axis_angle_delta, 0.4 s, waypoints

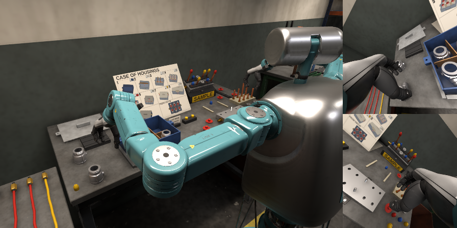R 475 -301 1032, -1 0 -100, 100 0 -1, 45, tips 15 16 124, 21 77 126, 4 76 125. L 449 555 998, 0 -1 -100, -89 -45 0, 58, tips 15 -10 124, 21 -83 126, 4 -83 125. Base. Camera -224 725 1463, 73 -49 -47, -56 -83 0

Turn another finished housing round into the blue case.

right position: 0.0 0.0 0.0; gripper: 4.5; thumb: 0.0 0.0 0.0; index: 0.0 0.0 0.0; middle: 0.0 0.0 0.0
left position: -0.7 4.5 -1.1; rotation: 0.01 -0.01 1.00 25.5; thumb: 0.0 0.0 0.0; index: 0.0 0.0 0.0; middle: 0.0 0.0 0.0
base: 0.0 0.0 0.0
